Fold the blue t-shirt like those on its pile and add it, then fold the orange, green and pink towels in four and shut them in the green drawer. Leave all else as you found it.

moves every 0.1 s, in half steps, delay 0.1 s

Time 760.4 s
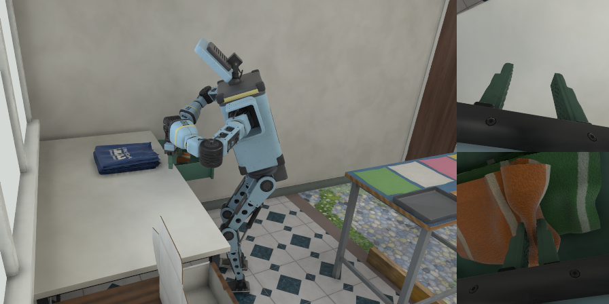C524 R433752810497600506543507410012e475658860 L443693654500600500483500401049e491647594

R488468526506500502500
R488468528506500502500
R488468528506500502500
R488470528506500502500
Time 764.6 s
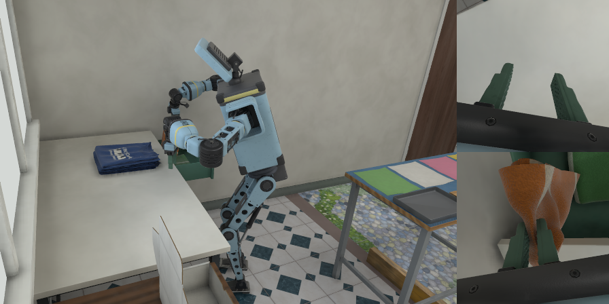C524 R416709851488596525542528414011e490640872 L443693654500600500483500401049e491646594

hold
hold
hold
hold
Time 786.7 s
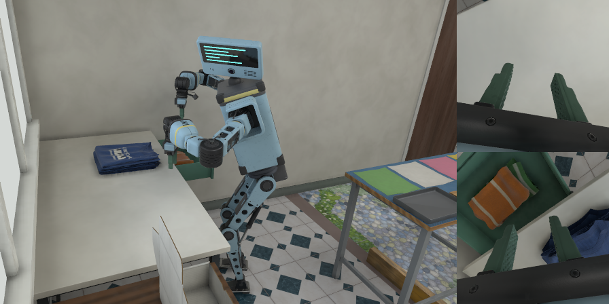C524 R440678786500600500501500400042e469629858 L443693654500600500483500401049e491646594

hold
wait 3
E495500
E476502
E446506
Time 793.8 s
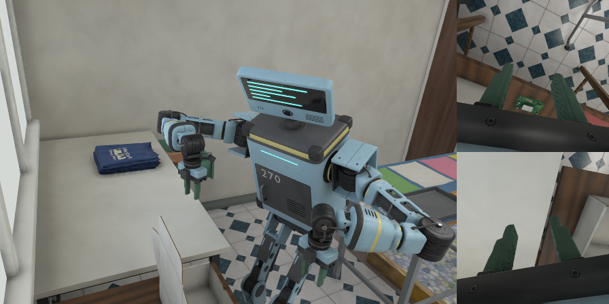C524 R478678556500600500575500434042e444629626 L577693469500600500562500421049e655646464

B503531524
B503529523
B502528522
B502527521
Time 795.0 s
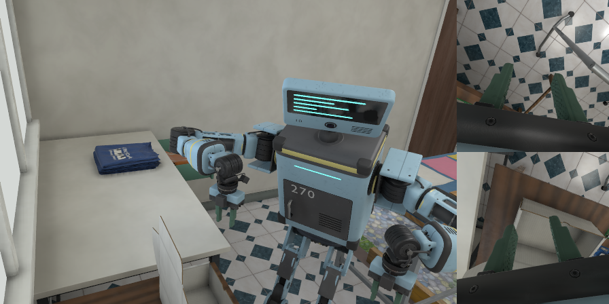C524 R509678516500600500585500448042e464629579 L623693448500600500574500433049e700646457

B501511509
B501510507
B501508506
B501506505
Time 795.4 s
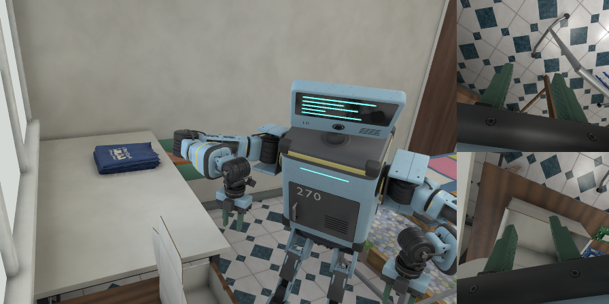C524 R515678510500600500587500450042e467629572 L630693445500600500576500435049e707646456

B500504503
hold
hold
hold
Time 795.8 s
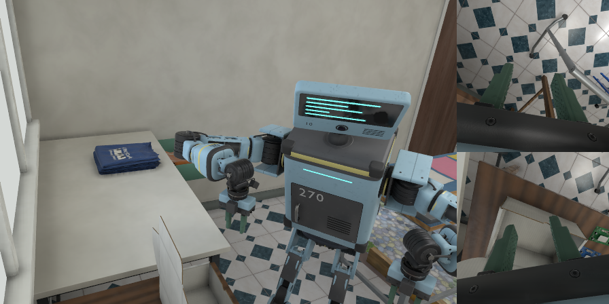C524 R517678508500600500587500451042e469629569 L633693444500600500577500436049e710646456

hold
hold
hold
R501480504
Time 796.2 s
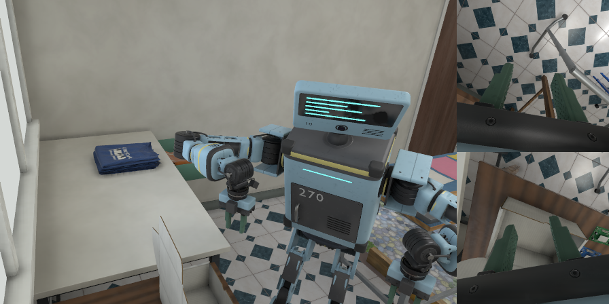C524 R517678508500600500587500451042e469629569 L633693445500600500577500436049e709646456

R502458508
R505434511
R506416515
R506406515
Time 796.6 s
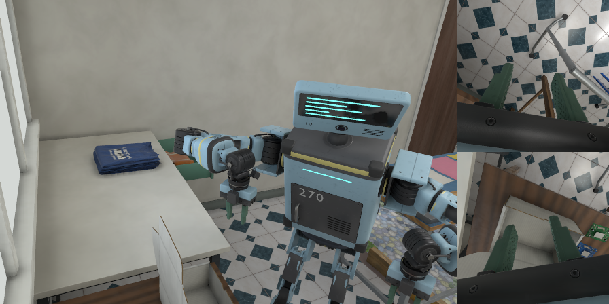C524 R517667510500600500587500451042e469625570 L633693445500600500577500436049e709646456

R506408515e507454504
R507408517
R507410517
R506428513e512458505
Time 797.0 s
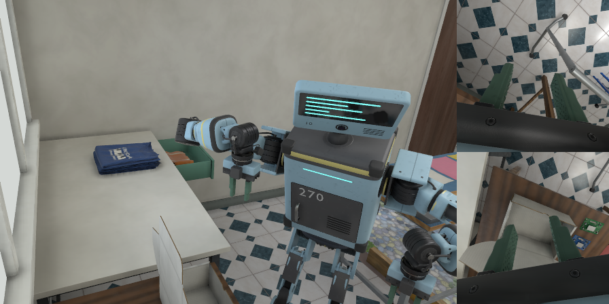C524 R519647514500600500587500451042e471616571 L633693445500600500577500436049e709646456

R502448508e510462508
R501472504e504478509
Re502490506
hold
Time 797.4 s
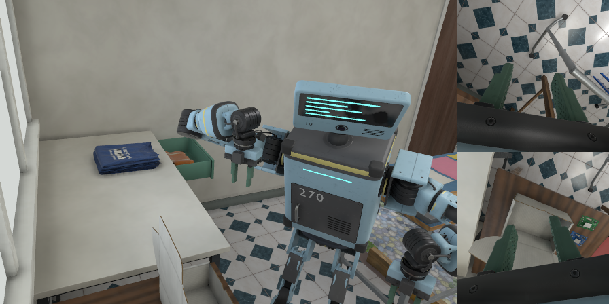C524 R519638515500600500587500451042e473609572 L633693445500600500577500436049e709646456

hold
hold
B505502498
B515506494
B526510489
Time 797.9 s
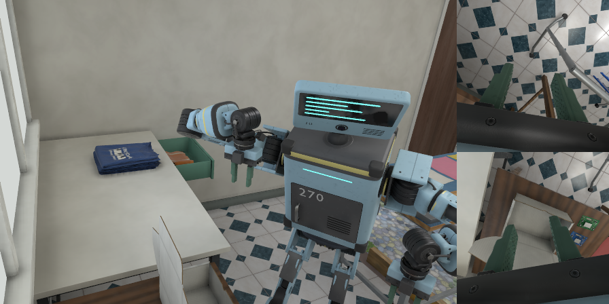C524 R519638515500600500587500450042e473608572 L632693444500600499577500436049e709646455

B536514484
B545517480
B553520478
B558521476
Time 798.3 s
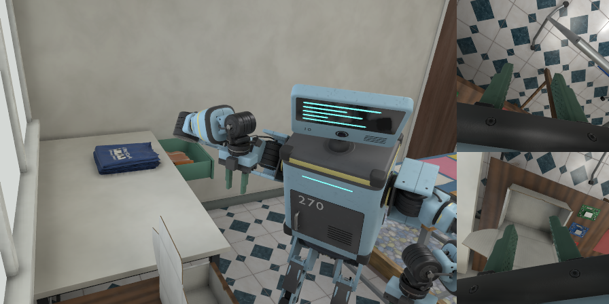C524 R514638502500600500584500446042e471608563 L623693425500600500573500432049e702646436

B561522474
B562523473
B562523473
B560522474
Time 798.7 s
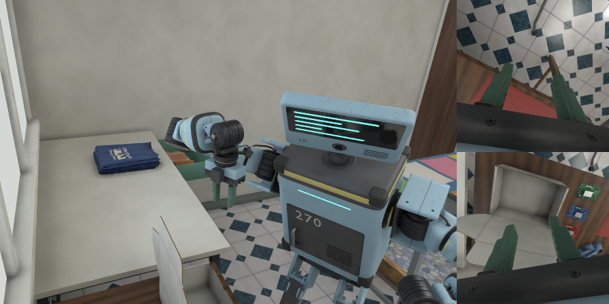C524 R504638481500600500580500440042e466608546 L607693396500600500568500426049e687646402

B556521476
B549519479
B542516482
B533512486
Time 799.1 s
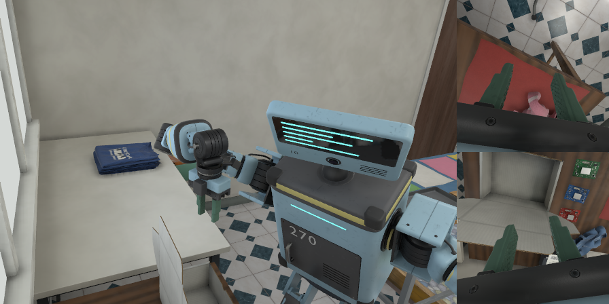C524 R494638464500600500575500434042e461608531 L591693372500600500563500422049e670646372

B523509490
B512505494
hold
hold
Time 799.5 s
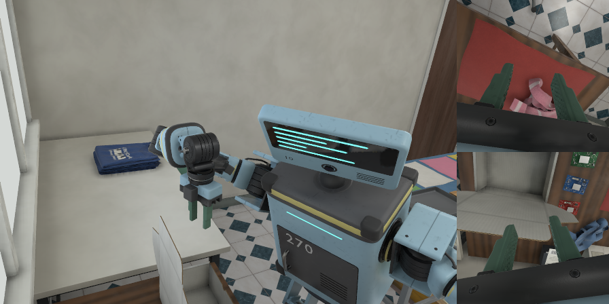C524 R490638458500600500574500432042e458608525 L584693364500600500560500420049e662646358

hold
hold
hold
hold
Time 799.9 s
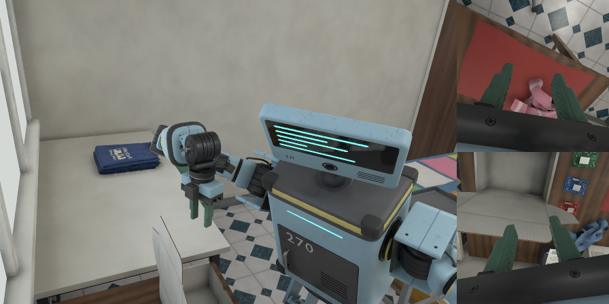C524 R490638459500600500574500432042e458608525 L585693365500600500560500420049e662646359

hold
hold
L496502500499494503500
L491506500498486505500
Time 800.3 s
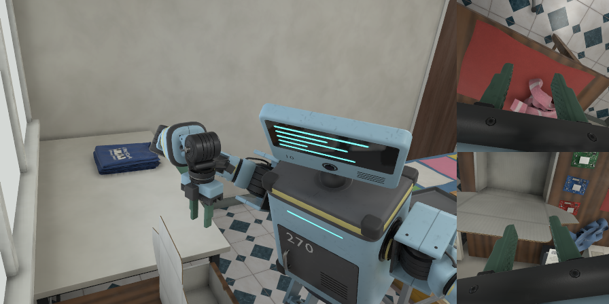C524 R490638459500600500574500432042e458608525 L585693364500600500561500421049e662646358

L488510502496478509500
L483512502495474512497
L482514500494472514500
L481514499494470514500
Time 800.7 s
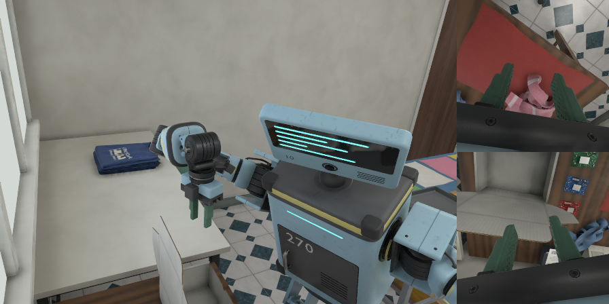C524 R490638459500600500574500432042e458608525 L582695365493600496573502432046e663647359

L481514499494470514500
L480514497494470514500
L480516497495470512500
L479516495495470512500
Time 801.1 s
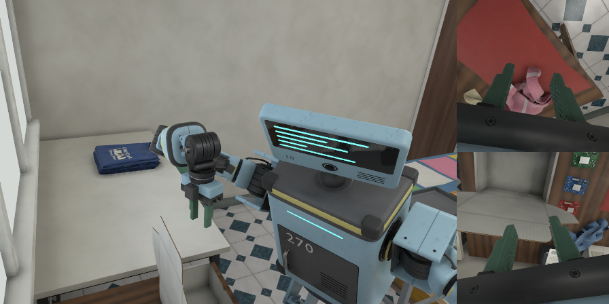C524 R490638459500600500574500432042e458608525 L578698364484598489586508450046e663649359

L481518494494470514500
L483518493494470514497
L483518493493470513500
L482518491495470512500
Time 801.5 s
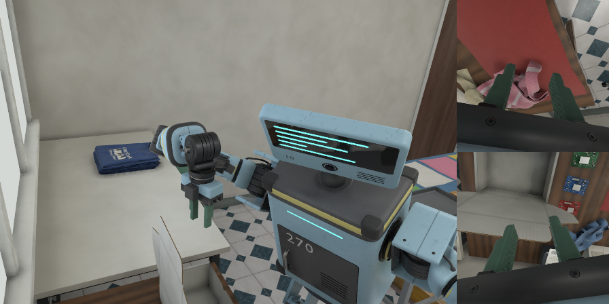C524 R490638459500600500574500432042e458608525 L574702363479596481594515470043e662652359

L482518491496470514500
L484520491494470514500
L485520488494472514500
L485520488497474515497e496510500
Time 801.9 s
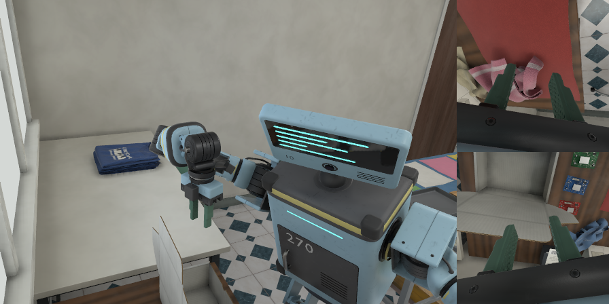C524 R490638459500600500574500432042e458608525 L570707361475593472597523491043e660656359

L482520487499474519500
L482520487499474523500
L482522487500476525500
L481524485499478523500
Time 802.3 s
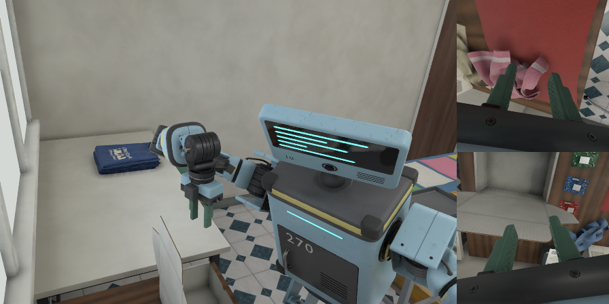C524 R490638459500600500574500432042e458608525 L566711358468588465592538509040e659659360

L478524484501478522500
L477526483501476522500
L479526482500476525500
L479528482500476525497
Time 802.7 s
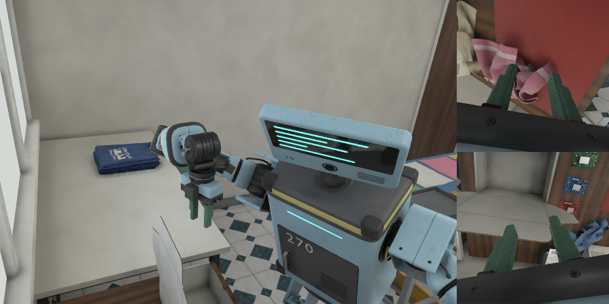C524 R490638459500600500574500432042e458608525 L561717354460582459581552525040e659664362

L480528479501476522500
L478528480501476522500
L479528477499478523500
L479528477499478523500
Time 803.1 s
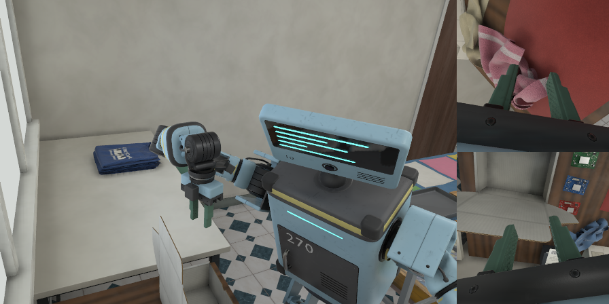C524 R490638459500600500574500432042e458608525 L557723350454574451565565538037e658670364

L478530475501476522500
L479530477501476522500e487548523
L483524480499482519500e492546527
L490518485500486513500e494536523
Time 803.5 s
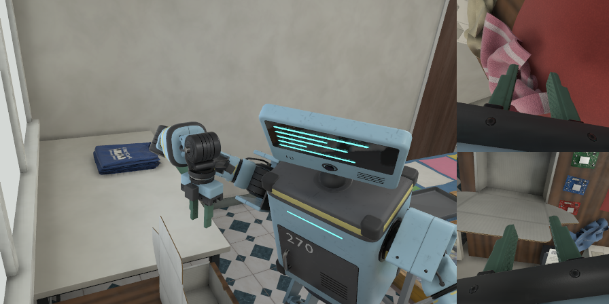C524 R490638459500600500574500432042e458608525 L552729345452567443546574548037e655679368

L495508491499492507500
hold
hold
L496506497
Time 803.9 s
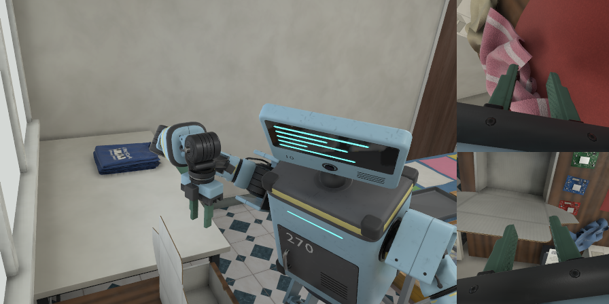C524 R490638459500600500574500432042e458608525 L551731343452564441541577550037e655684371

L494510492e496514509
L491514487e492522515
L486518482e489526517
L483516477e484528517
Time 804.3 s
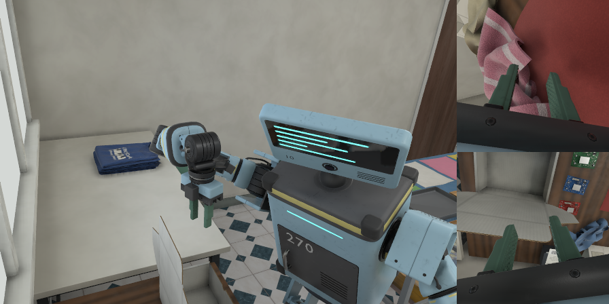C524 R490638459500600500574500432042e458608525 L550733341452564441541577550037e654686372

L482510475e484528517
L482506475e482524514
L481502476e480514506
L481500476
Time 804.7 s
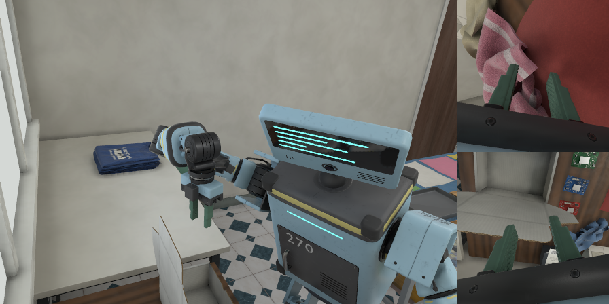C524 R490638459500600500574500432042e458608525 L546736336451564441541576550037e650692376

L481500476
L485502481
L488500486
L494500492
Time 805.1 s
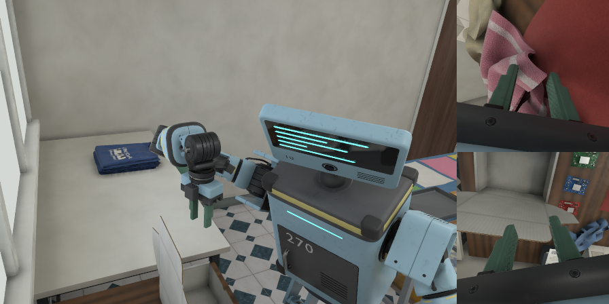C524 R490638459500600500574500432042e458608525 L542736332451564441541576550037e646693375

L499500498500500500497
L500500500500500500496
hold
L500500500500500500503
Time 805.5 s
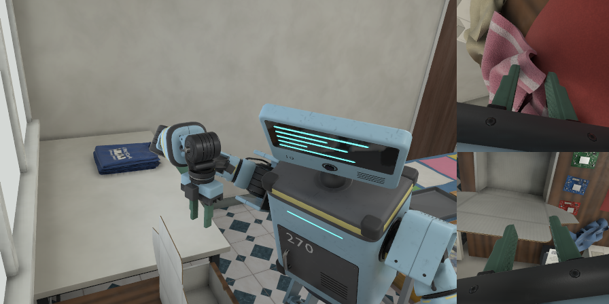C524 R490638459500600500574500432042e458608525 L541736331451564441541577550033e645693375

hold
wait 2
L502500499500500500494
L501500497500500500490
L498498496500500500490
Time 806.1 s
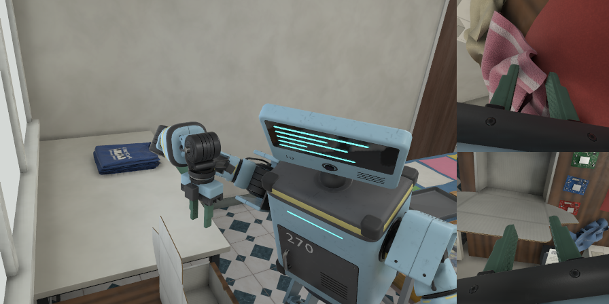C524 R490638459500600500574500432042e458608525 L541736331451564441541577550028e645693375

L498498496500500500490
L498498496500500500490
L498498496499498498496
hold
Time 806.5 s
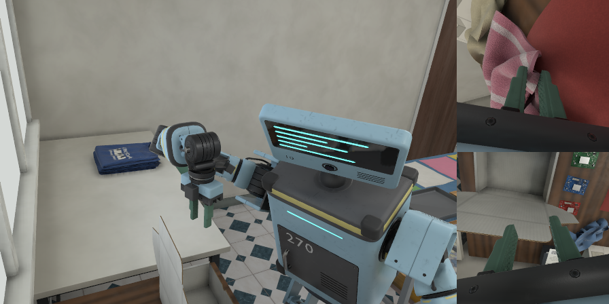C524 R490638459500600500574500432042e458608525 L541735330452564441541577550014e645693375

L500500500500500500500
L500500500
L500500500500500500493
L499498498
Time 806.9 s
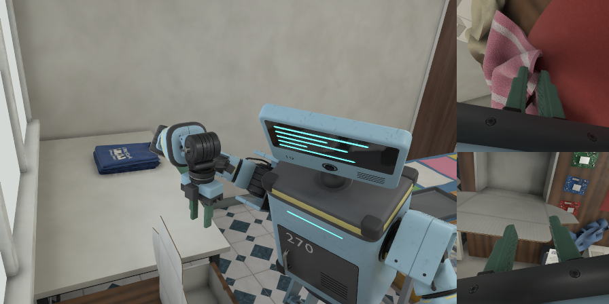C524 R490638459500600500574500432042e458608525 L541735330452564441541576550007e644693375

hold
hold
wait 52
L499486498
L499472494500502500500
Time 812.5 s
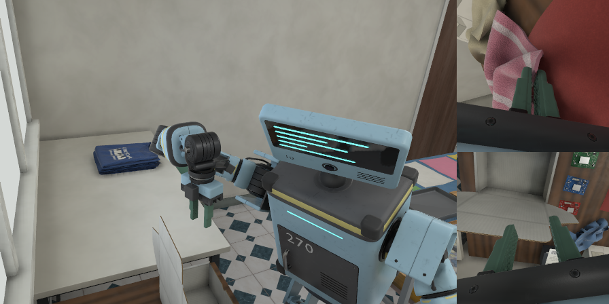C524 R490638459500600500574500432042e458608525 L541735330452564440541576550005e644693375

L501454488497502499500e506476481
L504444486497502499500
L505440488499504498500
L505440488
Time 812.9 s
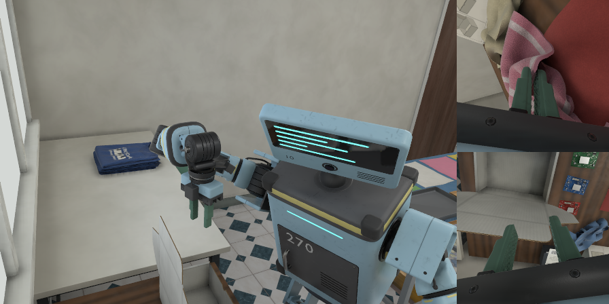C524 R490638459500600500574500432042e458608525 L541726328451564440542577548005e645689372

L504438486496502497500
L504438486493502495500e502470478
L506438486493504495500
L506438486493502495500
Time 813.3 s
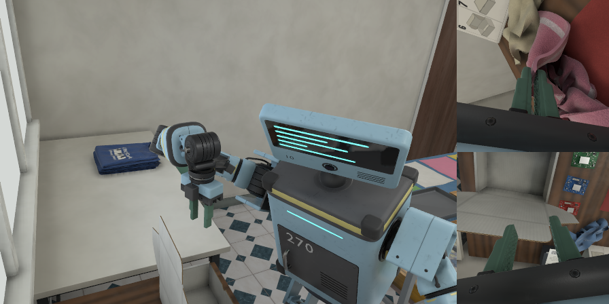C524 R490638459500600500574500432042e458608525 L542713325452563440544577546005e646683367

L507440487493502495500
L507436487493502495500
L508436489494502497500
L505438493494502497500e501470484
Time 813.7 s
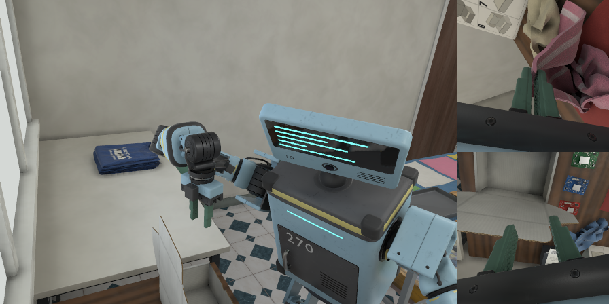C524 R490638459500600500574500432042e458608525 L544699322453562437548578540005e646678364

L505438493493504495500
L506436494492504493500
L506438494492504493500
L506436494492502493500
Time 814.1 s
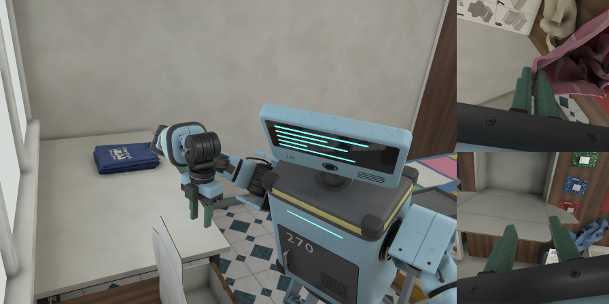C524 R490638459500600500574500432042e458608525 L545686321454560435552578535005e646672361

L506436494492502493500
L505436497493502495500e492470484
L505438497493502495500
L505440497493504495500
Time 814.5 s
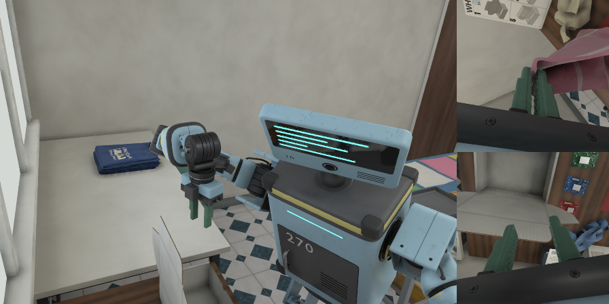C524 R490638459500600500574500432042e458608525 L546672320455559433556577530005e644666358

L504448498494502494500
L502464499495502496500
L500482500
hold
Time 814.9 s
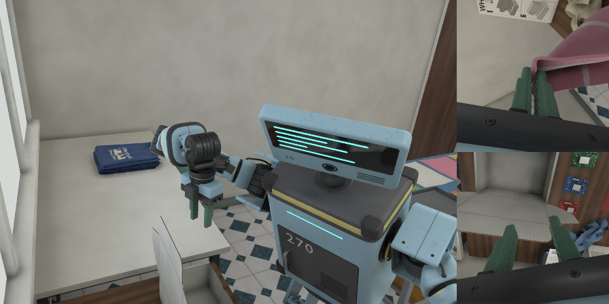C524 R490638459500600500574500432042e458608525 L547661320456557431560576525005e642662356

hold
hold
hold
hold
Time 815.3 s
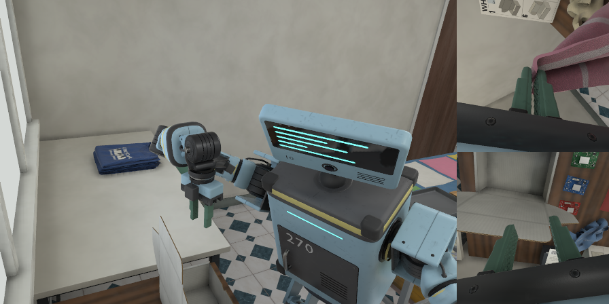C524 R490638459500600500574500432042e458609525 L547660320456557431560576525005e642662356

hold
hold
hold
hold
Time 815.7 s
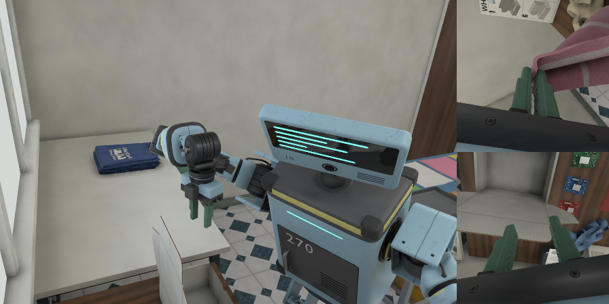C524 R490638459500600500574500432042e458609525 L547660320456557431560576525005e642662356

hold
hold
hold
hold
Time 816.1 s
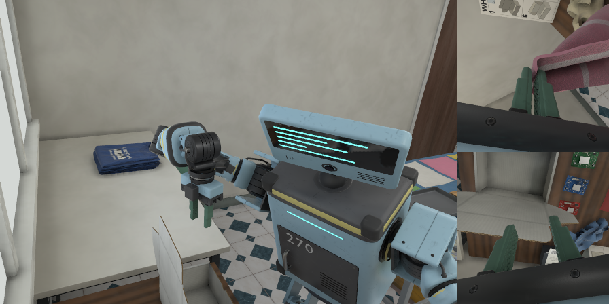C524 R490638459500600500574500432042e458609525 L547660320456557431560576525005e642662356

hold
hold
hold
hold
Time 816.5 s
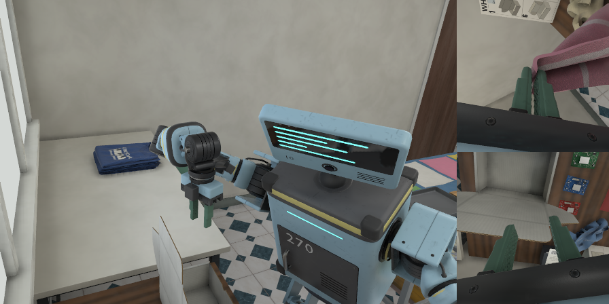C524 R490638459500600500574500432042e458609525 L547660320456557431560576525005e642662356

hold
hold
hold
hold
hold
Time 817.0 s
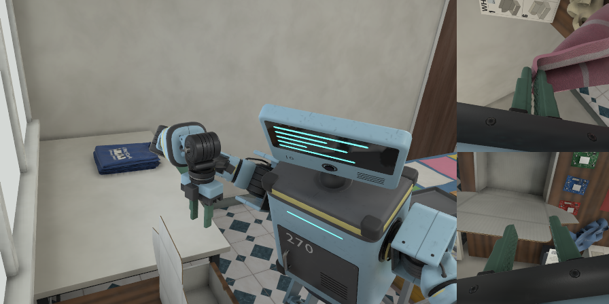C524 R490638459500600500574500432042e458609525 L547660320456557431560576525005e642662356

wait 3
L500482500498500496500
L503464501497502495500
L504442503495504491500
L504430503493506488500e482460487
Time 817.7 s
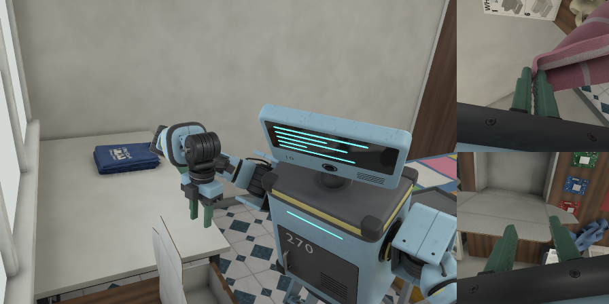C524 R490638459500600500574500432042e458609525 L548655320457557431562575523005e641660355

L503422505493508486500
L504422507493508486500
L506422506493506486500
L506420506491506487500
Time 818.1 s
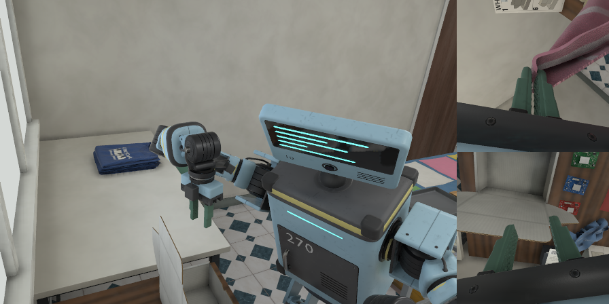C524 R490638459500600500574500432042e458608525 L548639321459558430571569515005e636652353

L506420506491508487500
L506422508492510484500e479448495
L506422511491514480500e480444497
L505422513491516478500e481440499
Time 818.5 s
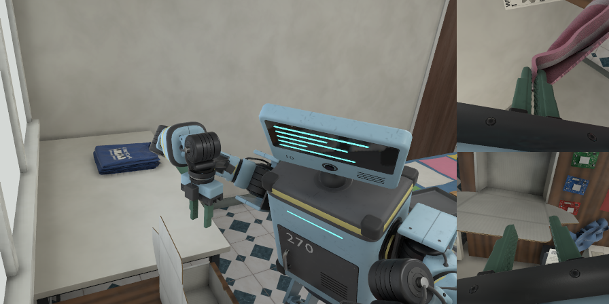C524 R490638459500600500574500432042e458608525 L550621323460558429579561506005e631642351

L501426515490520476500e489432501
L500424518489520474500e500422504
L504424520489520474500e503416510
L503430523490522473500e503418514
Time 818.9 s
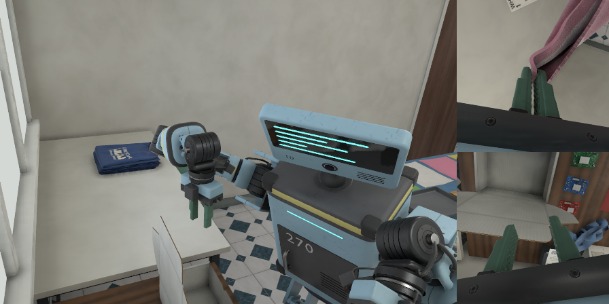C524 R490638459500600500574500432042e458608525 L550605326461559430588546489005e628627351

L501438524490522473500e506430515
L501450527489522474500e504436516
Re502496504 L498464526490524476500e507452514
L497472524492528477500e509462513
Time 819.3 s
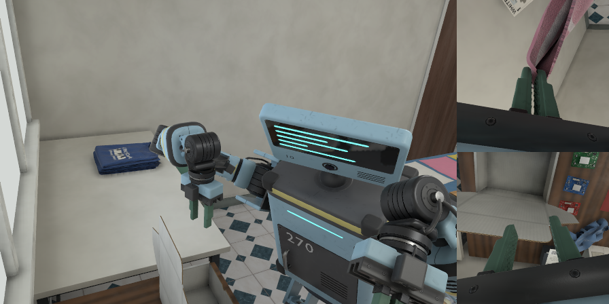C524 R490638459500600500574500432042e458608525 L551592332461561431592526472005e629611354

L496484522494528476500e501472511
L494474528491528480500e502468512
L492482532492528477500e503466514
L492482532492528477500e500470513
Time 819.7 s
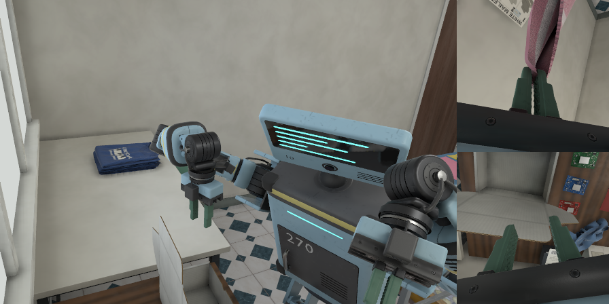C524 R490638459500600500574500432042e458608525 L550588337458565436587509452005e630604357

L491484534493528479500e499470514
L491486534493528479500e497470515
L490486537492528477500e492470515
L490488537492526477500
